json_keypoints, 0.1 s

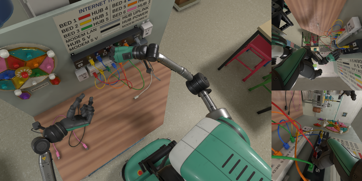R 700 8 354, 86 3 -51, -2 100 2, 7, tips 18 32 123, 16 65 126, 7 45 63, -10 43 56, -22 42 51. L 511 240 439, 50 -80 32, 29 51 81, 17, tips 15 -25 125, 16 -69 125, 6 -43 74, -10 -40 66, -21 -39 60. Base. Camera 238 261 1099, 28 -29 -92, -55 -83 9
{"right": {"points": [597.0, 4.6, 415.4, 700.5, -5.5, 354.1, 699.9, 21.8, 354.6], "thumb": [18.2, 32.5, 123.2], "index": [16.3, 64.9, 125.5], "middle": [6.7, 44.7, 62.7], "ring": [-9.9, 43.0, 55.7], "little": [-21.9, 42.0, 51.1]}, "left": {"points": [450.2, 335.8, 399.7, 515.8, 248.9, 453.4, 505.2, 230.3, 423.8], "thumb": [14.9, -24.6, 124.5], "index": [15.5, -69.0, 125.4], "middle": [6.1, -43.2, 74.1], "ring": [-9.6, -39.9, 65.8], "little": [-21.1, -38.7, 59.9]}, "base": [0.0, 0.0, 0.000]}

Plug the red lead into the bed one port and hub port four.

{"right": {"points": [592.4, 0.8, 416.8, 696.1, -11.2, 355.5, 695.4, 20.4, 356.3], "thumb": [18.3, 27.3, 123.5], "index": [16.2, 63.5, 125.5], "middle": [6.7, 44.2, 63.0], "ring": [-10.0, 43.2, 55.5], "little": [-21.5, 42.1, 51.2]}, "left": {"points": [450.4, 334.7, 399.9, 516.1, 248.0, 453.7, 505.4, 229.2, 423.8], "thumb": [15.5, -23.9, 124.5], "index": [15.4, -69.2, 125.4], "middle": [5.7, -43.4, 73.4], "ring": [-9.7, -40.0, 65.0], "little": [-20.8, -38.6, 59.9]}, "base": [0.2, 0.0, 0.000]}
